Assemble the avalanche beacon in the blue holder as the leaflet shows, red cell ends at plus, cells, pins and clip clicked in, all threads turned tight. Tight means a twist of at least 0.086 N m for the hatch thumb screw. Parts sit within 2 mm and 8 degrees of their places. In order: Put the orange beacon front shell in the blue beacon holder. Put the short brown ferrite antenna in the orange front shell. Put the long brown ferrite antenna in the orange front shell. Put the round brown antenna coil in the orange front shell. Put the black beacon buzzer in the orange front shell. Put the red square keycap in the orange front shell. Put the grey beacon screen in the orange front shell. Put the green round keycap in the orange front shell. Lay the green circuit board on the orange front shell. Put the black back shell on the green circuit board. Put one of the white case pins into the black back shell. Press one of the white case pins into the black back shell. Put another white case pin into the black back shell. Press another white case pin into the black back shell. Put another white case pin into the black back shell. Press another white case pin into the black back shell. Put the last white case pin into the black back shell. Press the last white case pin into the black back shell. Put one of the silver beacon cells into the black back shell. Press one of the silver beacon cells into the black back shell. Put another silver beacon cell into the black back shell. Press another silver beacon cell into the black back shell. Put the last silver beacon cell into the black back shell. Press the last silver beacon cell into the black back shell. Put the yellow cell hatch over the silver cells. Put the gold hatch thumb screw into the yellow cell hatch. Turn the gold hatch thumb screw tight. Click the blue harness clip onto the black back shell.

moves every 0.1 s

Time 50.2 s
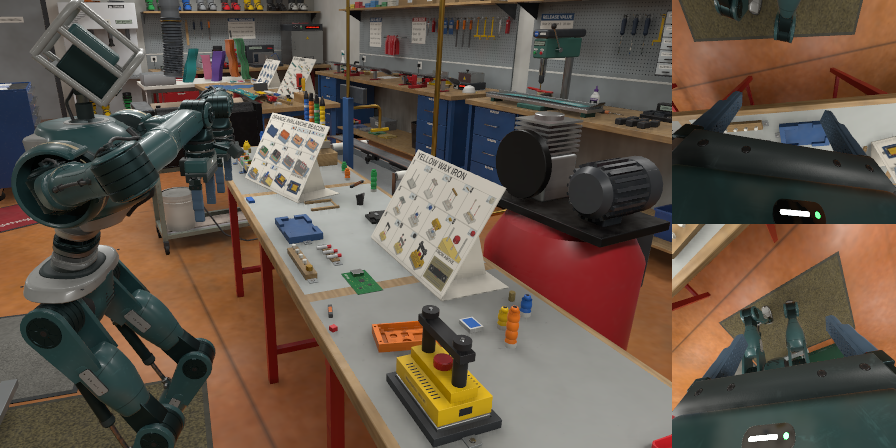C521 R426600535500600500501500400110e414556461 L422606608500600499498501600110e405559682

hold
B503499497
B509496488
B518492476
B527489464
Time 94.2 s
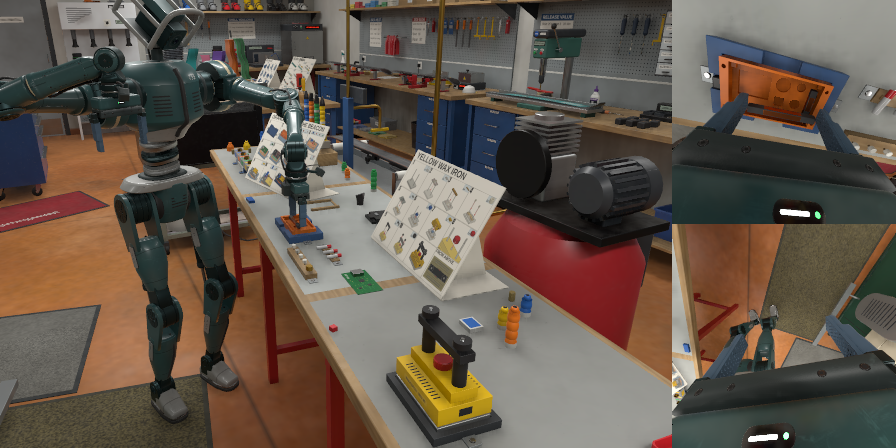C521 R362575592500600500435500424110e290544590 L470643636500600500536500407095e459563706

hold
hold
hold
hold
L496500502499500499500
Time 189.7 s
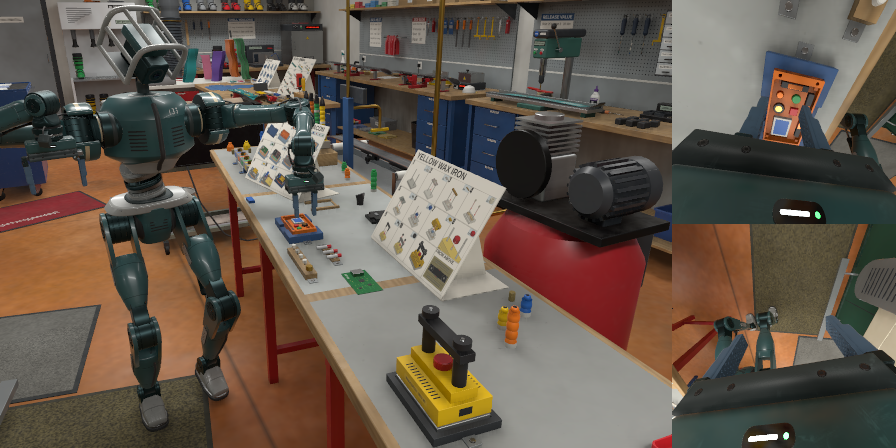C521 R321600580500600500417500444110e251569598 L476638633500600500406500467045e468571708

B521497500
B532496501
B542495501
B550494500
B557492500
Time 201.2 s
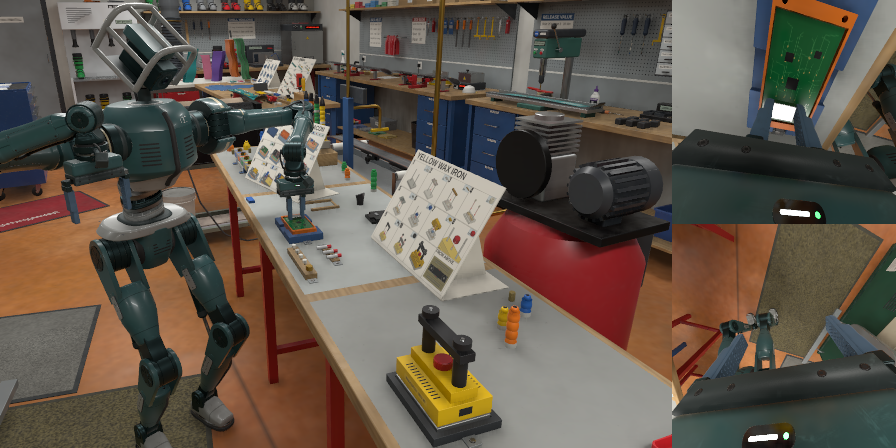C521 R369600530500600500435500424110e297569528 L468646649499600501406500466029e470575723

L500500500501501500504
L500501500500500500500
hold
hold
hold
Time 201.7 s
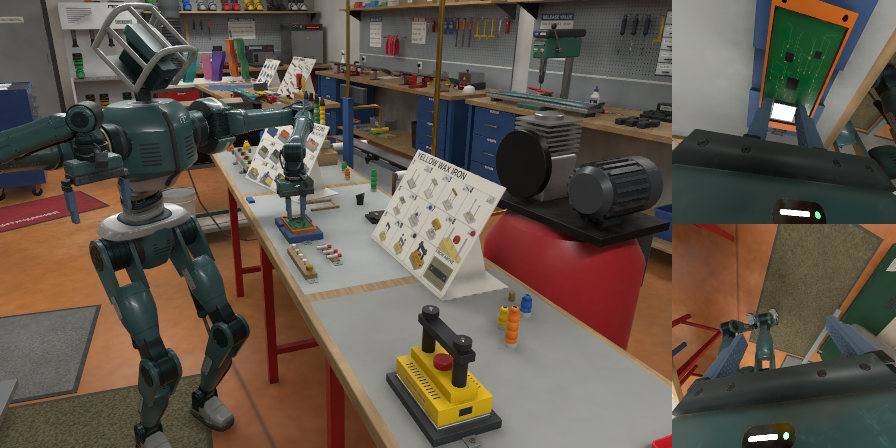C521 R369600530500600500435500424110e297569528 L468646649500600501406500466033e470575722

L500492500
L502483501500499500500
L513476503500493500500
L526475506500485500540
L542485510500476500540
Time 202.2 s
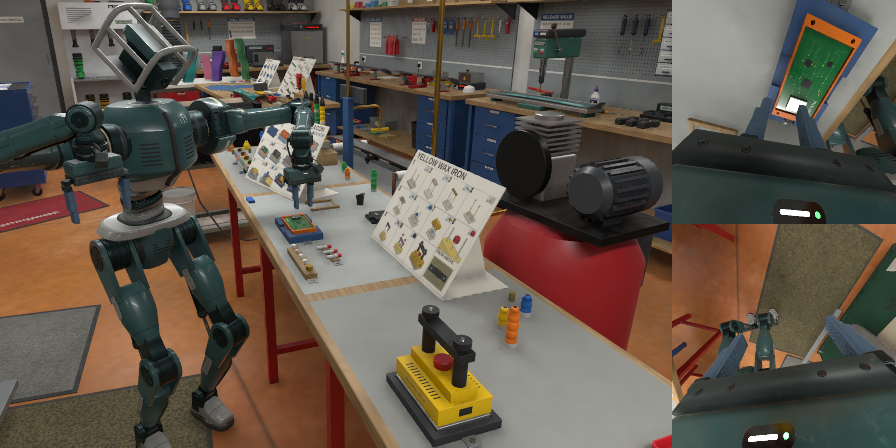C521 R369600530500600500435500424110e297569528 L476636651499600500413500451041e468574725

L555496514501470500540
L561500515501467499540e501498498
L561501514500466499536e504495492
L561501514500466499500e506497489
L561501515501466498500
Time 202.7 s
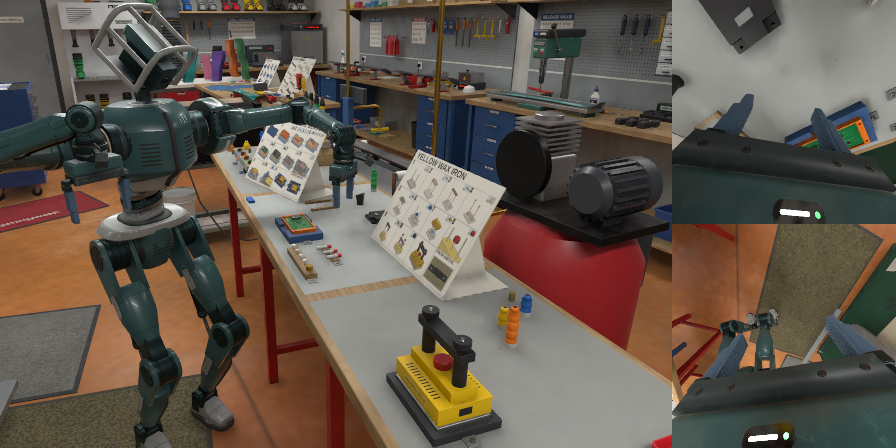C521 R369600530500600500435500424110e297569528 L506636658499600500453499412081e469573723

L561501515501466498500
L561501515500466499500
L557504514500468499500
L551507512501472498500
L540513509501478498500
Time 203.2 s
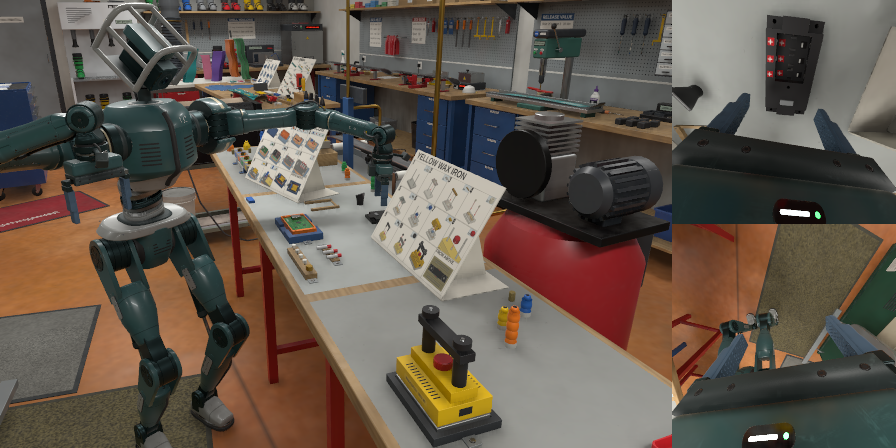C521 R369600530500600500435500424110e297569528 L540638667499600500517500401090e475574708

L526520505500486499500
L514519502500493499500
L505512501
L501505500501500499500
hold
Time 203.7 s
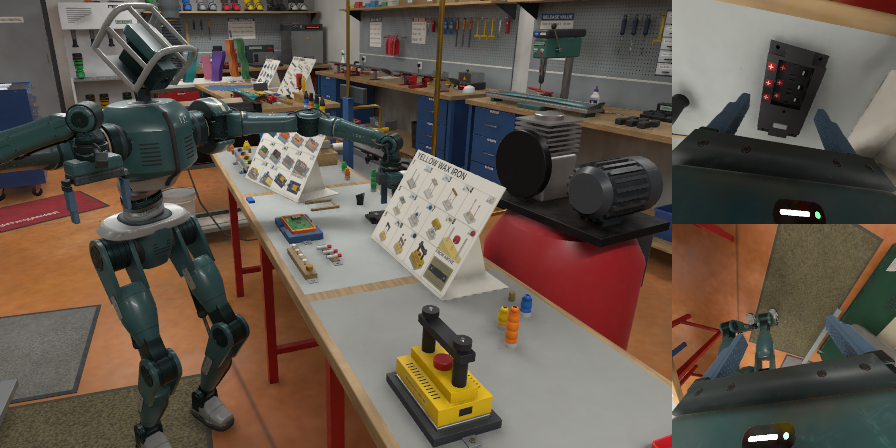C521 R369600530500600500435500424110e297569528 L545644668500600500526500404090e477578699

hold
hold
hold
L500503498
L501507497
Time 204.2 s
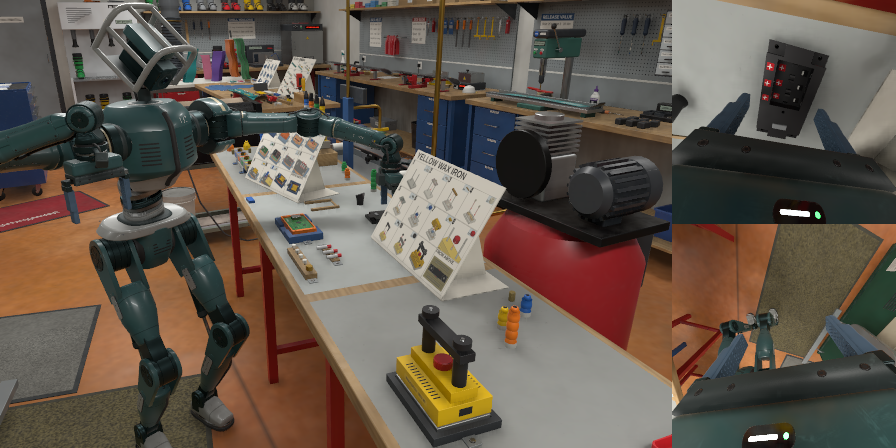C521 R369600530500600500435500424110e297569528 L545645667500600500526500404090e477578699

L501513497500501500500
L500517498
L500515499
L500510500
L500505500
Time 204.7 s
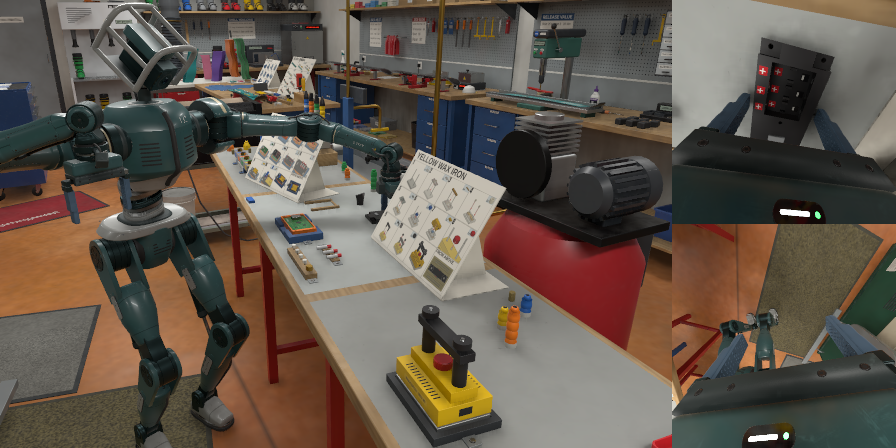C521 R369600530500600500435500424110e297569528 L545652666500600500526500403090e478582696

hold
hold
L500500500500500500460
L500500500500500500460
L500500500500500500460
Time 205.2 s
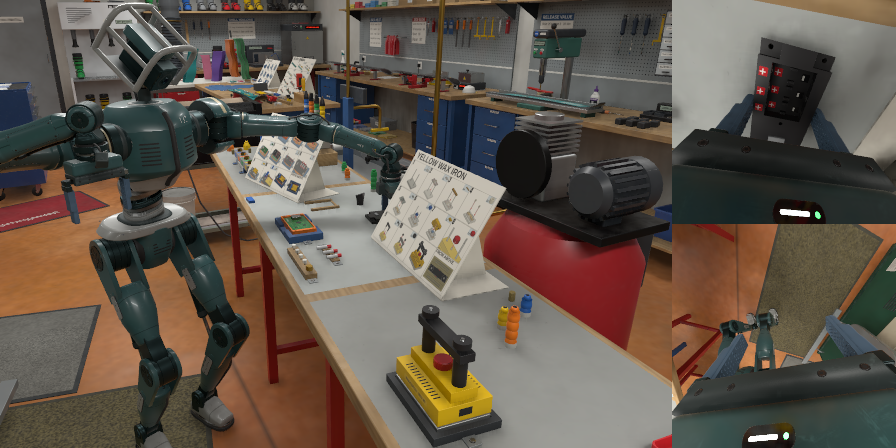C521 R369600530500600500435500424110e297569528 L545652666500600500526500403076e478582696

L500500500500500500460
L500500500500500500490
L500500500500500500490
L500500500500500500490
hold
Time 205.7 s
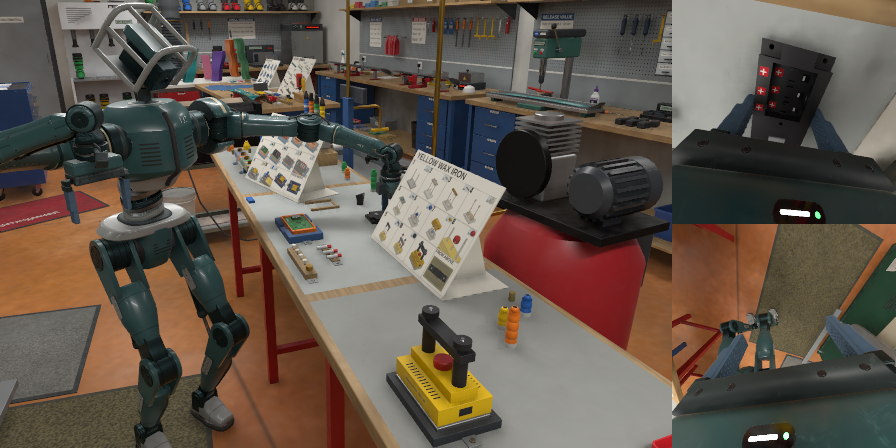C521 R369600530500600500435500424110e297569528 L545652666500600500526500403076e478582696

hold
hold
hold
L500492500
L497483499500501500500
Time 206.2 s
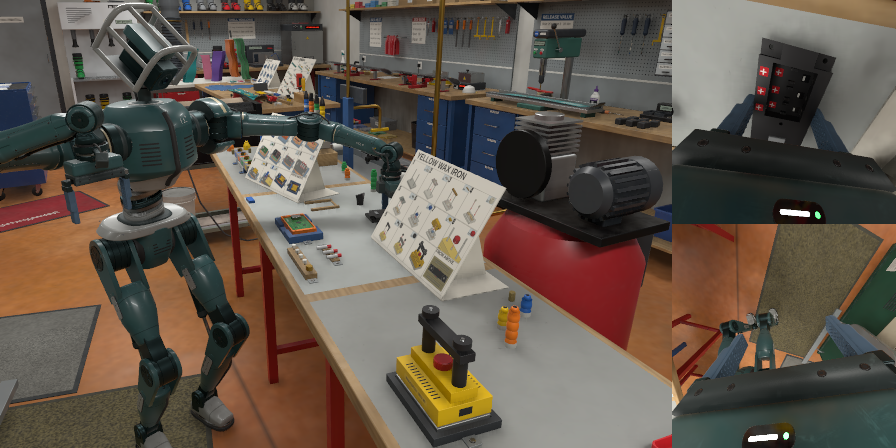C521 R369600530500600500435500424110e297569528 L545650666500600500525500403076e478582697

L486473494500508500500
L474467489500516500500
L460472484499523501500e491482533
L450482481499528501500e491487530
L445491478500532501500e491494525
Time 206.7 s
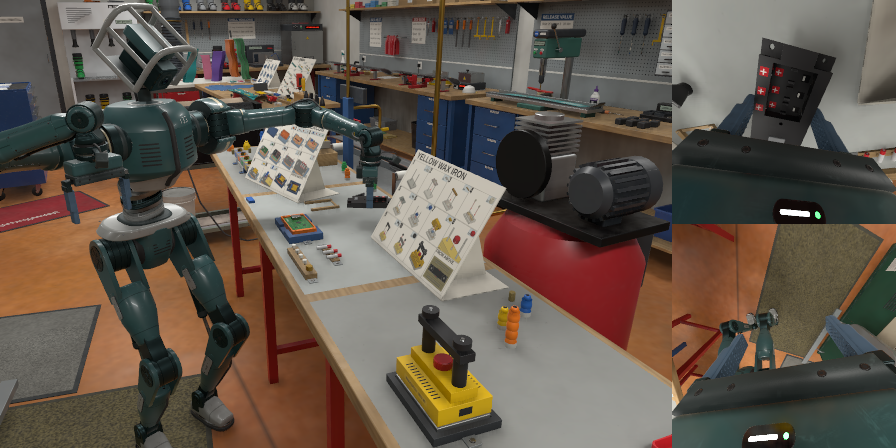C521 R369600530500600500435500424110e297569528 L525637659501600500486500401076e474573712

L443496477500533501500e493498518
L442498477500534501500e495499512
L443499477500533501500e497500507
L443500477500533502500e499498502
L444502478500533502500e501498498
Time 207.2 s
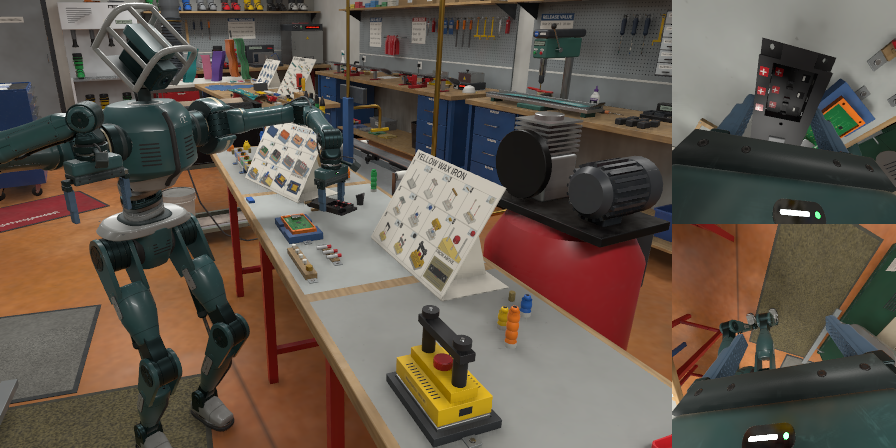C521 R369600530500600500435500424110e297569528 L494636647500600500430501428076e472572718

L445503478499532501500e503499492
L448505479499530501500e505500487
L460508483500523501500e506501485
L472511488500516501500e505502486
L485510494500509501500e503502492
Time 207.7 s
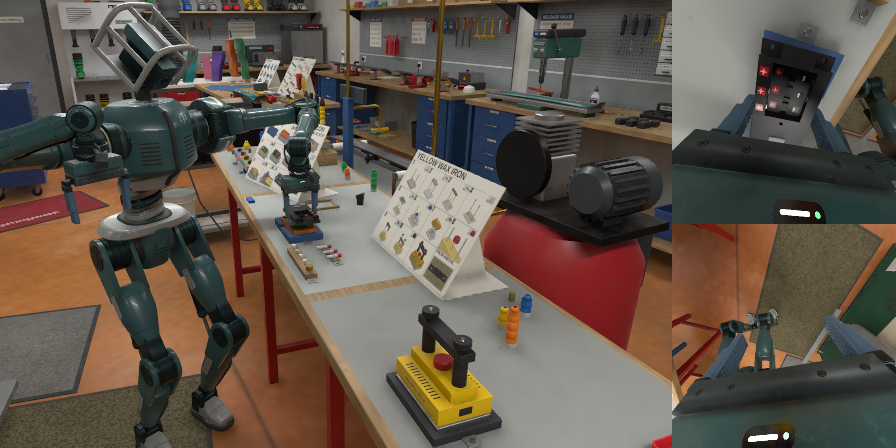C521 R369600530500600500435500424110e297569528 L472641638500600500406500465076e474572712

L495507498e501501498
hold
hold
hold
hold
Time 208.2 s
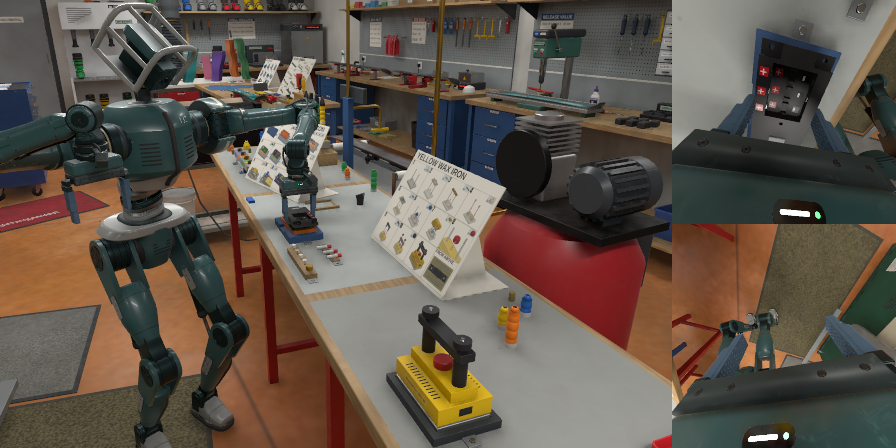C521 R369600530500600500435500424110e297569528 L471642638500600500406500466076e474572712

hold
hold
hold
L499501502
L498502504500500499500
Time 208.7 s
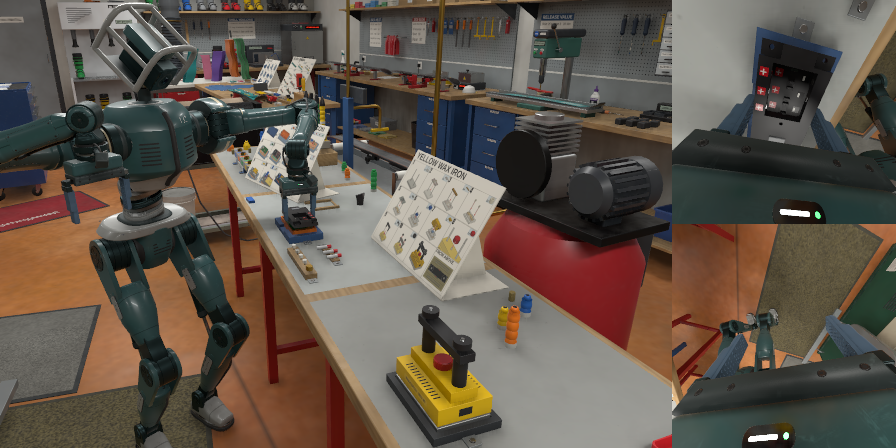C521 R369600530500600500435500424110e297569528 L471642638500600500406500466076e474572712

L496502506
L495501506500500499500
L498501504
L500502502
L500505500
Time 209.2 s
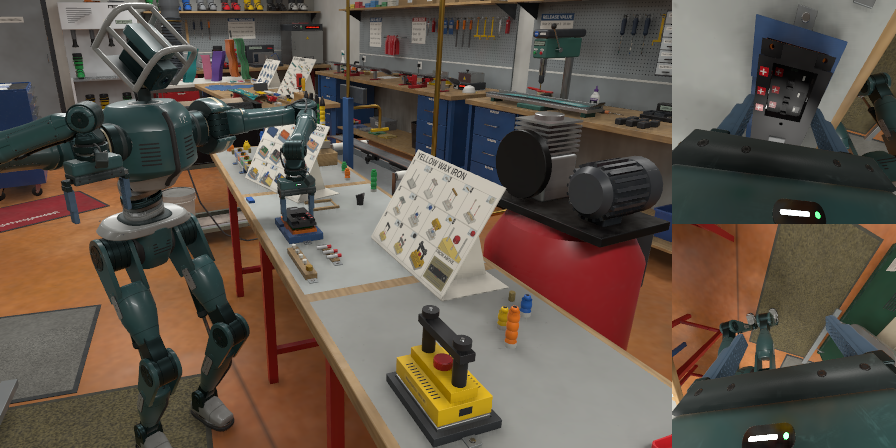C521 R369600530500600500435500424110e297569528 L470643640501600500406501466076e473573714

L500506500
L500505500
L500503500
hold
hold
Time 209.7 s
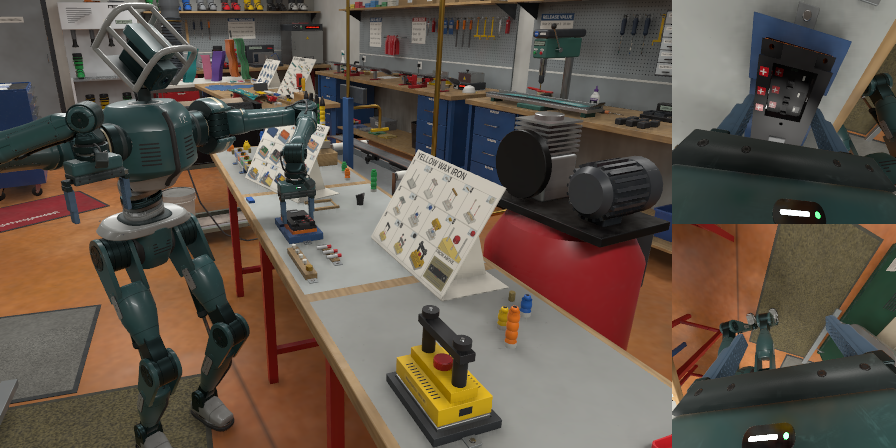C521 R369600530500600500435500424110e297569528 L470645640501600500406501465076e473574714

L500500499
hold
L500500500500500500510
L500500500500500500503
hold
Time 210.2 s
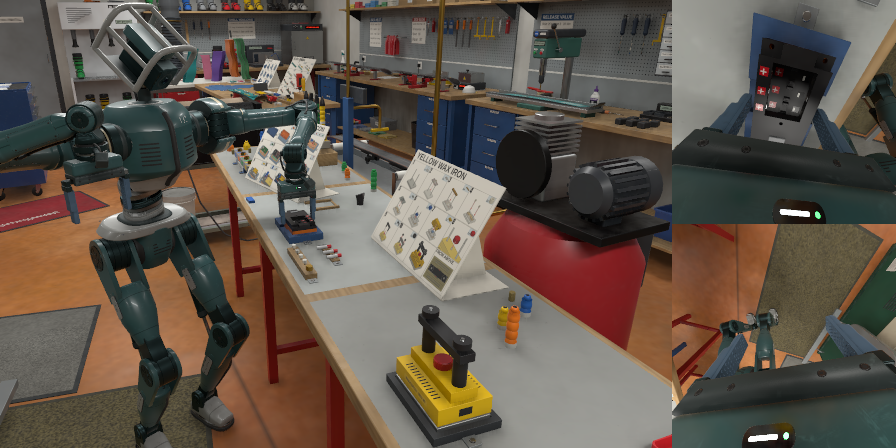C521 R369600530500600500435500424110e297569528 L470645640501600500406501466082e473574714

hold
hold
hold
hold
L500493500
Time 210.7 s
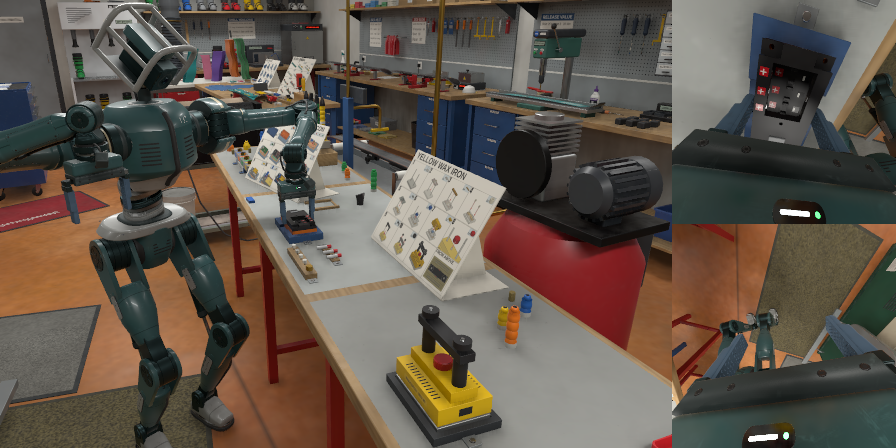C521 R369600530500600500435500424110e297569528 L470645640501600500406501466079e474574713

L500484500
L500471500
L500462497
L501467480
L501478461500500500460e510484462
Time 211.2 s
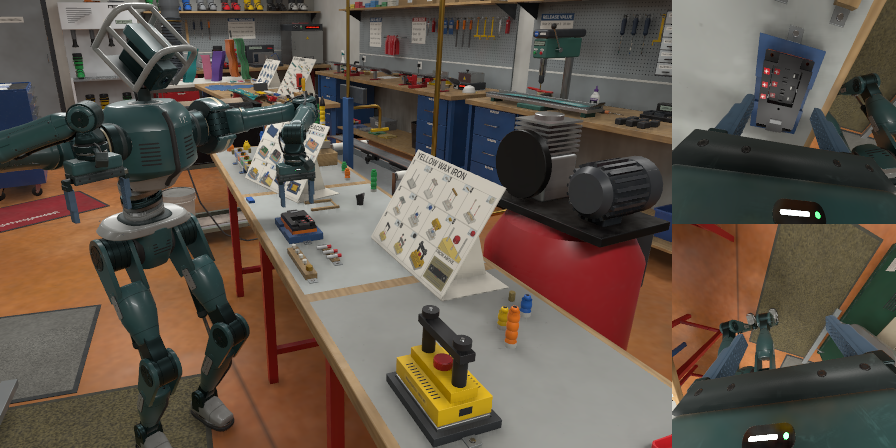C521 R369600530500600500435500424110e297569528 L470630637501600500406501466079e474569712

L501490449500500501460
L501497444500500501460
L500501442500500500460
L500505444500501500467
L500516451
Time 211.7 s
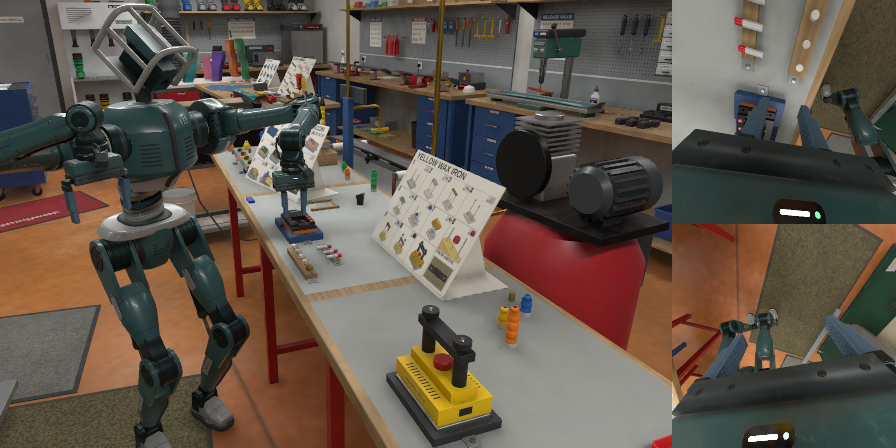C521 R369600530500600500435500424110e298569528 L470629604500600501406500466037e477566681

L500527461499500500500
L501531477
L501529490
L501520497
L500510500
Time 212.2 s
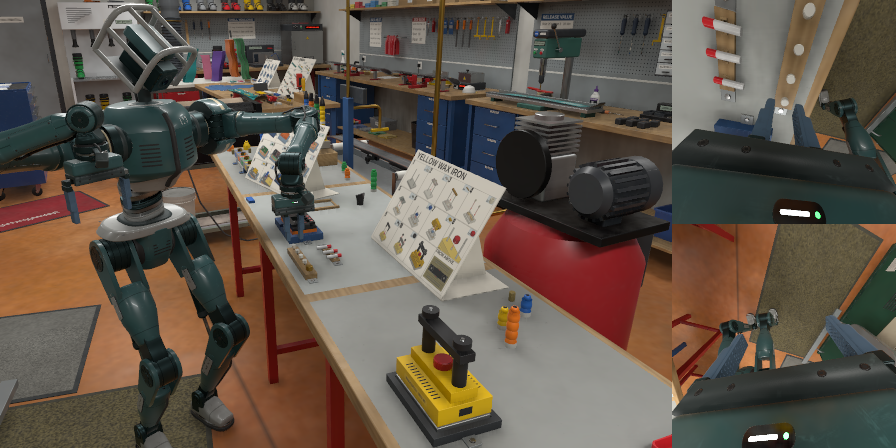C521 R369600530500600500435500424110e298569528 L470642595500600500406500466026e476573669

hold
hold
hold
hold
hold
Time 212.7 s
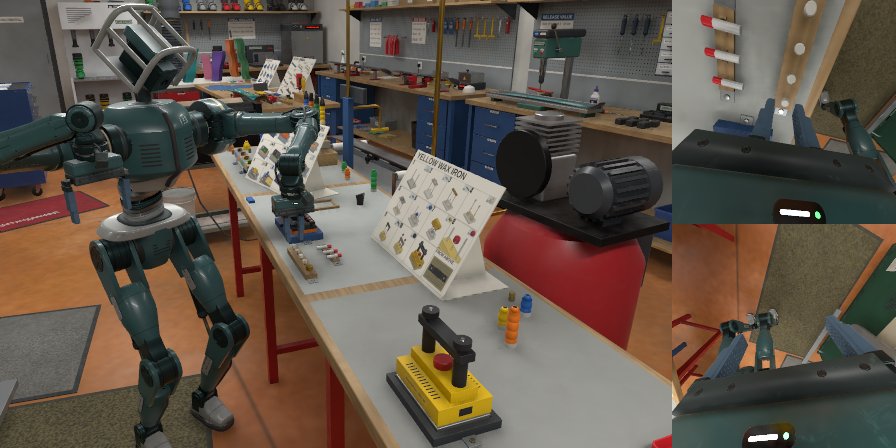C521 R369600530500600500435500424110e298569528 L470642595500600500406500466026e476573669

L500502500
L499505500
L499509500
L499511500
L499509500
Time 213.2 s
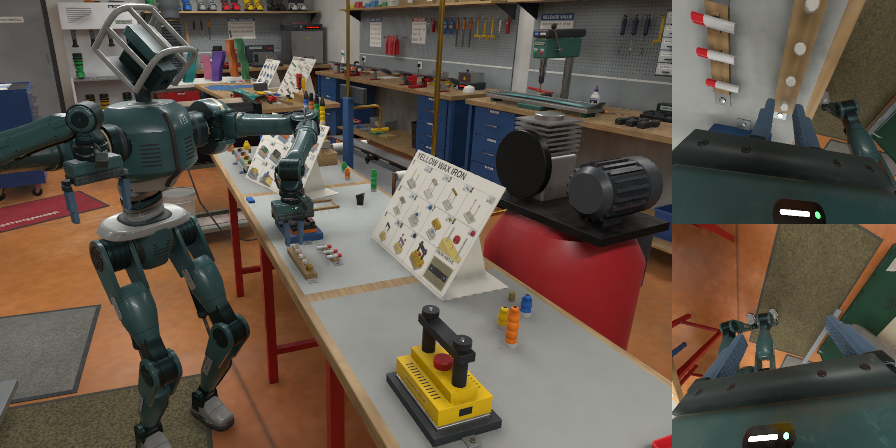C521 R369600530500600500435500424110e298569528 L470646595500600500406500466026e476575669

L499506500
L500503500
hold
hold
L500500500500500500474
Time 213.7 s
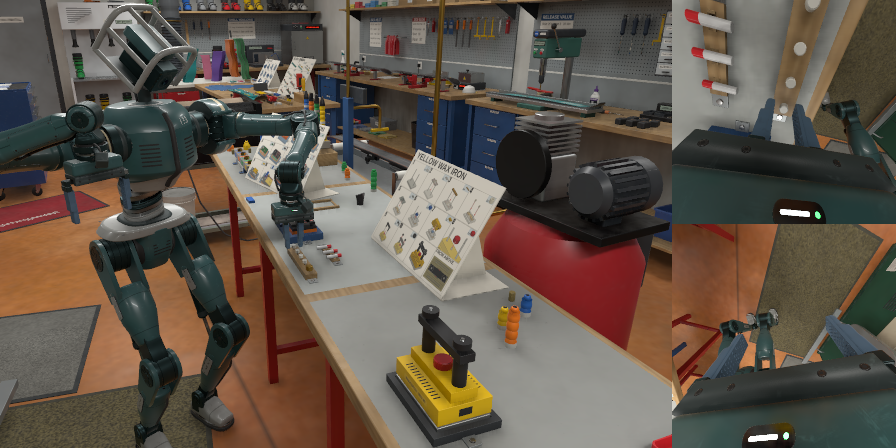C521 R369600530500600500435500424110e298569528 L470647595500600500406500466026e476575668

hold
hold
hold
hold
hold
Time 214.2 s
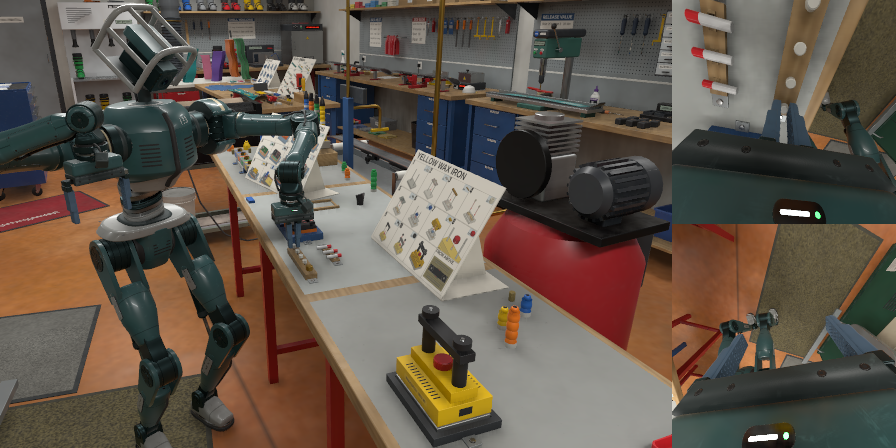C521 R369600530500600500435500424110e298569528 L470647595500600500406500466011e476575668

hold
hold
L500493500e500494501
L501484501e500489502
L503473508e501484509
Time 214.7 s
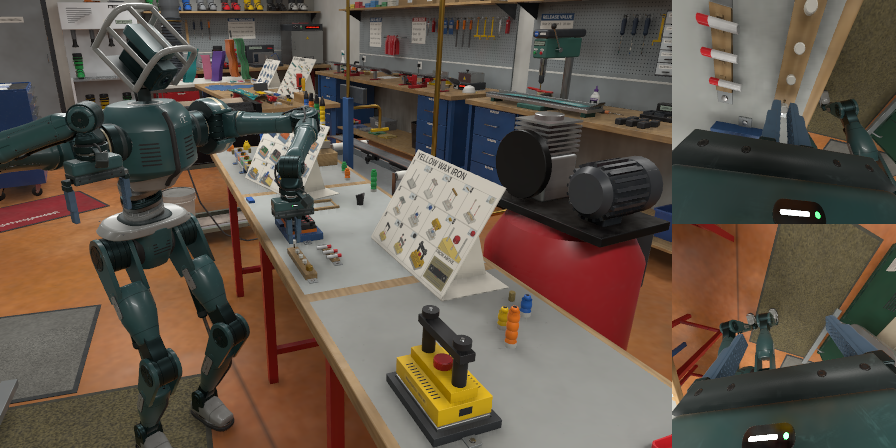C521 R369600530500600500435500424110e297569528 L470643596500600500406500466011e476573669

L507467517
L513472532
L518483546
L520494550
L519500548
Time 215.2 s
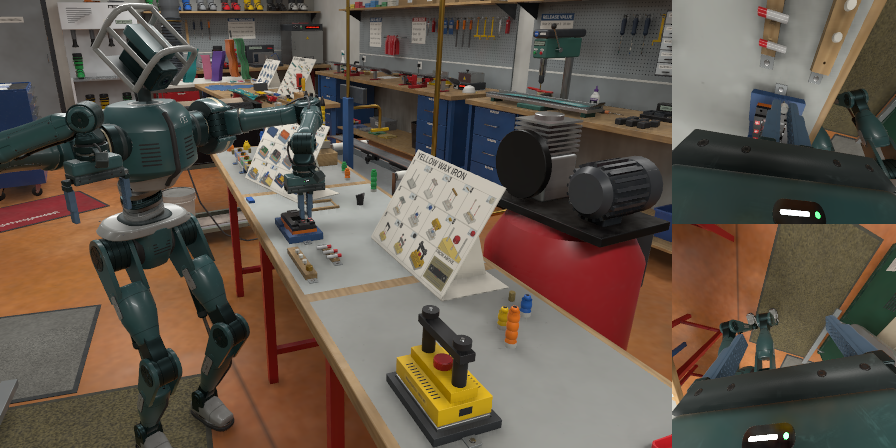C521 R369600530500600500435500424110e297569528 L479632617500600499406500466011e478568689

L514505538
L510508526
L506508514
L502506504
L500503500
